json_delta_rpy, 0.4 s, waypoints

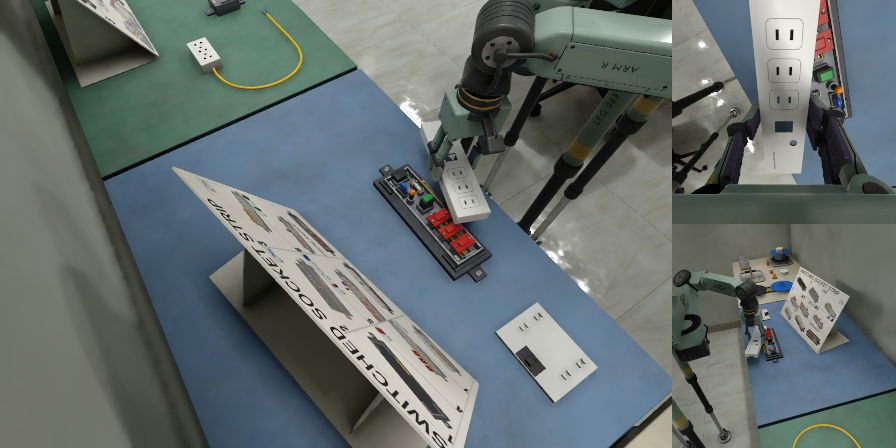R 479 86 83, 0 -1 -100, 92 -39 1, 55. Base. Camera 883 353 632, -26 -44 -86, -84 55 -2

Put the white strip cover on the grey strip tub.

{"arm": {"position": {"x": -0.9, "y": 32.5, "z": 0.2}, "rotation": {"roll": 0.3, "pitch": 0.2, "yaw": 20.9}, "grip": 0.36}, "base": {"forward": -0.1, "left": -0.2, "turn_left": 0.0}}
